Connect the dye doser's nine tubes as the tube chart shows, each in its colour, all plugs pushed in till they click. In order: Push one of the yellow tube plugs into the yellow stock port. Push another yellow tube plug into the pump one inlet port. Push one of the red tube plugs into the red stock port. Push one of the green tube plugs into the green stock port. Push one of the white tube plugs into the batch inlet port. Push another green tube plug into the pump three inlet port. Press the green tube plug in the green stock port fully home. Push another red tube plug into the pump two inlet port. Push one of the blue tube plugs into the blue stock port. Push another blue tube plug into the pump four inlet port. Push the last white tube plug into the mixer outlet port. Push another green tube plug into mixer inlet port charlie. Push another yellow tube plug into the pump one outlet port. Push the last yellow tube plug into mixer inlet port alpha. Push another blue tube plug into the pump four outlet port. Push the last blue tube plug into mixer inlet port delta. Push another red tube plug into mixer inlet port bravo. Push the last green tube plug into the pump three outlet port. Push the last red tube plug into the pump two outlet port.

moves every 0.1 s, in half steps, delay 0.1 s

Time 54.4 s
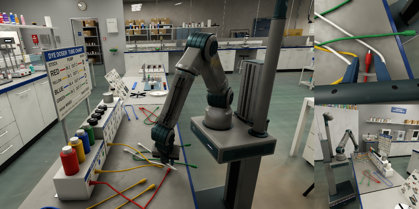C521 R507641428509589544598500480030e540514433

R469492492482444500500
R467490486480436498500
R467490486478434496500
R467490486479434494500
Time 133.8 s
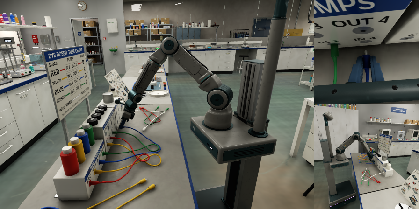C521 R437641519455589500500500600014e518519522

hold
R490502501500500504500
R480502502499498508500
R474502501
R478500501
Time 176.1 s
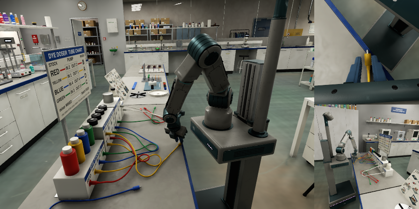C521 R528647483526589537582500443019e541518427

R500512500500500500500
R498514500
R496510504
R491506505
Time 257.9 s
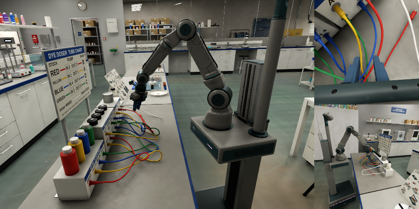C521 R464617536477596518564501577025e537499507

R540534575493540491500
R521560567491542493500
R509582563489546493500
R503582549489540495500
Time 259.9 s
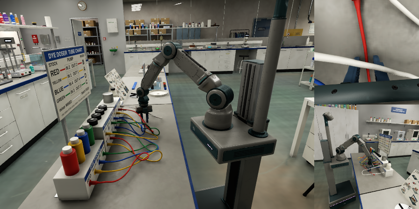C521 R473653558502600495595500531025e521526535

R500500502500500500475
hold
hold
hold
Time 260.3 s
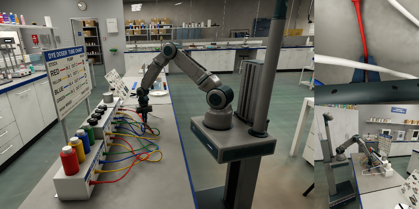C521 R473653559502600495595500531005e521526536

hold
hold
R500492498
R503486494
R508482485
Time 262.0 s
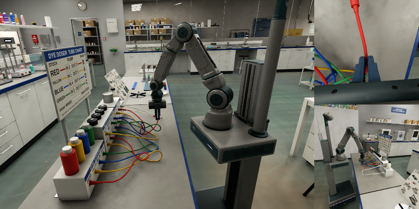C521 R498635534500600495600500506005e538502515

R550516588498546500500e517510548
R538540587500536500500e499528564
R527556578500522500500
R516564556502512500500
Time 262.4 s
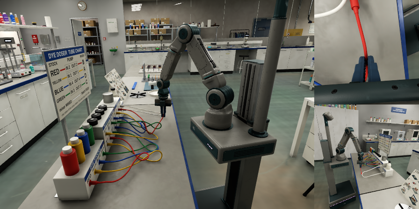C521 R507639551499600494598500478005e542503524

R508560539502508500500
R503546523
R501530512500500500519
R500516504
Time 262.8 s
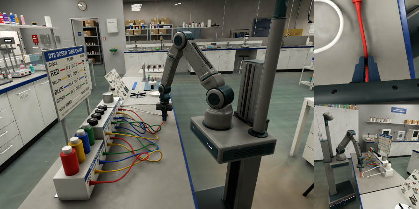C521 R509650558498600495597500474005e537511534

hold
hold
R500494500500500500504
R502474500
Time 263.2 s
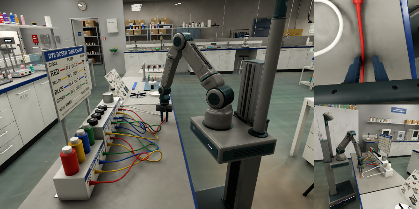C521 R509652559498600495597500474028e536513536

R502454504502500500500
R505450523514502498500
R509458545527502493500
R514468570542504487500
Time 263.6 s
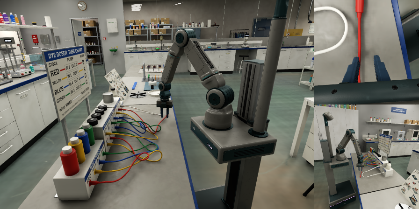C521 R510644562499600501596501473028e538508531

R517472584550504486503
R515478580550504486500
R513482566542502489500
R510488550531502491500
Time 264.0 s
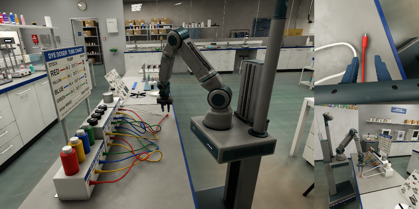C521 R513639577509595531596500471031e527508516

R508492537521502492500
R504496521513500495500
R501500508
R502500500502500500500
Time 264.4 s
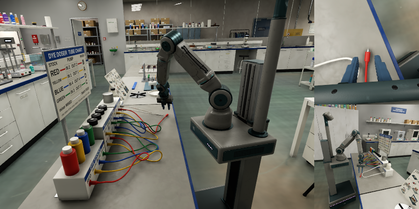C521 R514637583513589543596500471031e518513508

hold
R500502502500502500500
R502518504502508500500
R503536508502516498500
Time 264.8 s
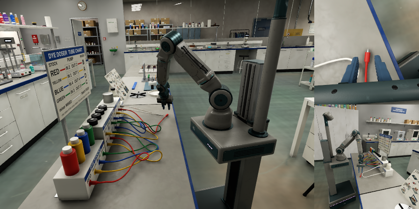C521 R514637583513589543595500470031e517513507

R501552508504522498500
R501560508504526498500
R501554506502518498500
R502542502500508500500
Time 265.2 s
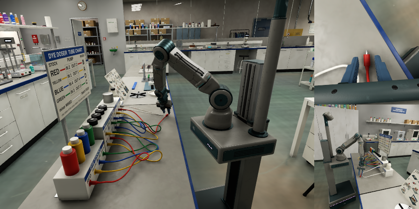C521 R515648585521588543590500455031e508523509

R502522500500502500500
hold
R498500500
R500500500500500500469
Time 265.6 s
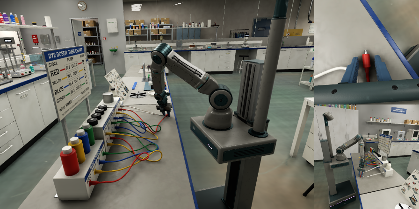C521 R515652585522588542589500454031e505528510

hold
hold
hold
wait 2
R498482498500498500500
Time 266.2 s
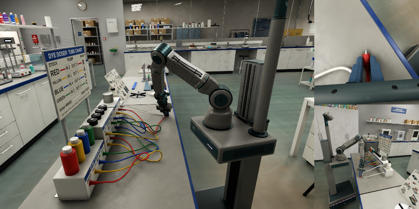C521 R515652585522588542589500454013e505528510

R497462492500492500500
R489432473500478502500
R481412452500464500500
R471402434500454500500
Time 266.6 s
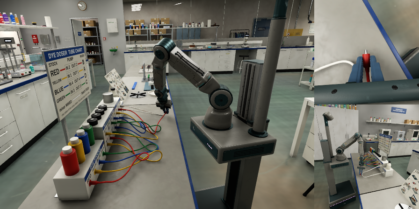C521 R513643582517588544593500463013e509521506

R462408423500448500500
R453418418498448500500e590424434
R447426414498448500500e593434444
R442432411500448500500e592444454
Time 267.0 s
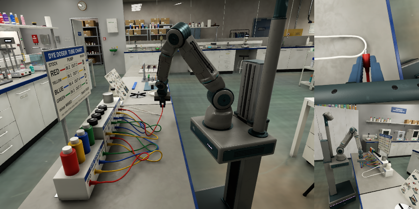C521 R505624566500588547600500498013e525504491

R438438406500446500500e586454466
R432446406500446498500
R428454403498446498500
R423462403498446500500
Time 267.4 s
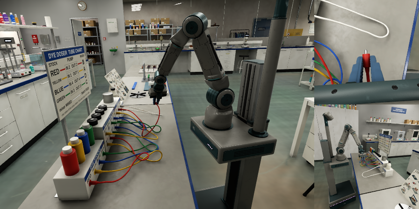C521 R492612547484588544593500536013e543494483

R421470400498446500500
R419482398498446500500
R417492398498446500500
R417502400498446500500
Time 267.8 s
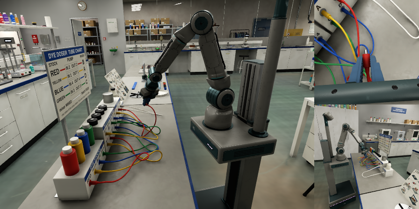C521 R475607527469589534574500568013e550491483

R419510398500446500500
R419520398500446500500
R423530399498446500500
R426544403498446500500
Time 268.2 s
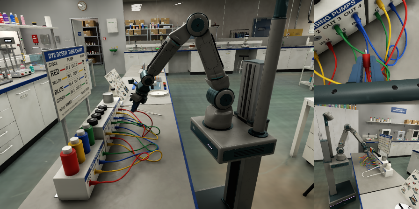C521 R459609507459589520543499590013e545493482

R430554409498448500500
R434560424498454500500
R440558443498462500500
R447544468500474502500
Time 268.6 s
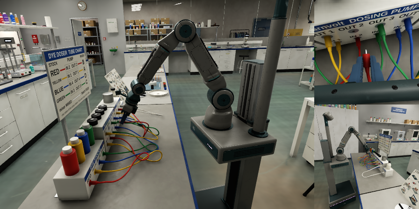C521 R445620489455589505510500600013e531500486

R457526485500486502500
R474510495
R490502499500498500500
R500500500
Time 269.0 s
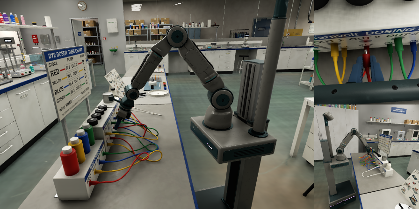C521 R437625486455589500500500600013e522506490

hold
hold
hold
hold
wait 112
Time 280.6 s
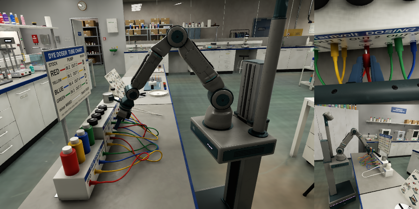C521 R437625486455589500500500600013e522506490

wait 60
R498500502
R490500501
R482502502
R476502501
R478500501
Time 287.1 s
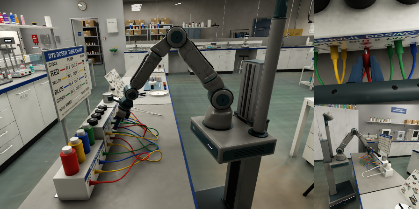C521 R436625487455589500500500600013e521507490

R480498500
R482500500
R476500499
R472500501
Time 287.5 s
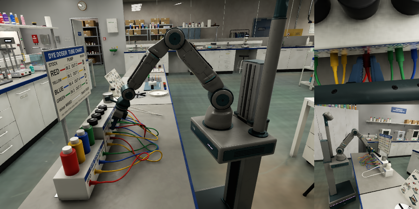C521 R432625487456590500500500600013e519509491

R472500501
R480500500
R492500501
R502500500
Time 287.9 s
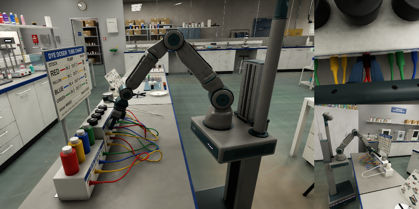C521 R431626487457590500500500600013e518510492

R504500500
hold
hold
R504498500500500500515
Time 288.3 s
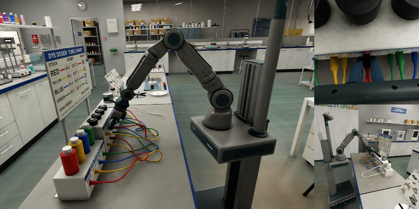C521 R431626487455589500500500600013e518509491

hold
hold
hold
R500498500
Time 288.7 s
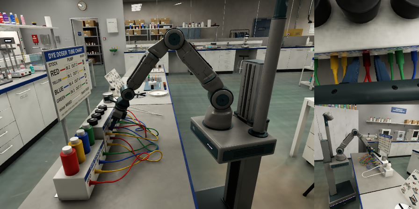C521 R431625487455589500500500600028e519509491

R502480500
R508462501500500500512
R520456500
R534464500498500496500
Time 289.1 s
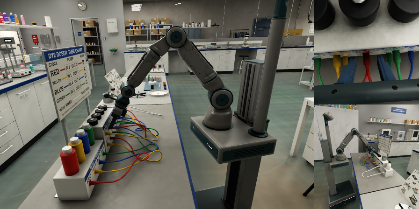C521 R432621487455589500500500600040e521507491

R560468501499500494500
R588466502501500490500
R609466500501500490500
R611468499499500490500
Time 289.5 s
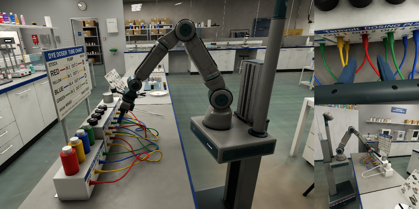C521 R446613487459591500500500600040e532500492

R600474501499500490500
R586476502499500490500
R564482499501500492500
R542488501501500494500
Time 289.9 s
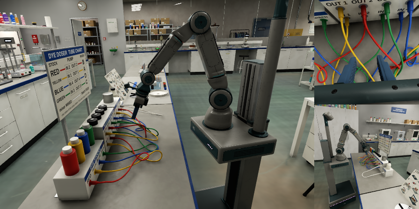C521 R466608487464593500500500600040e548492492

R520496500
hold
R500500500
hold
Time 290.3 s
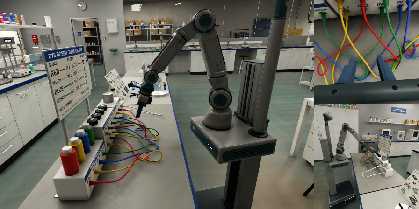C521 R469607487466594500500500600040e553490491

hold
R500500500
hold
hold
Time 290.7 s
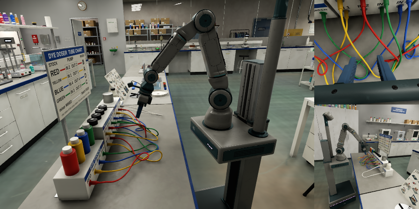C521 R470607487466594500500500600040e553490491

hold
hold
hold
hold
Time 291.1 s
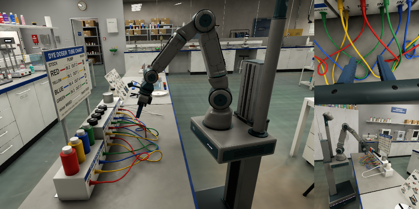C521 R470607487466594500500500600040e553490491

done
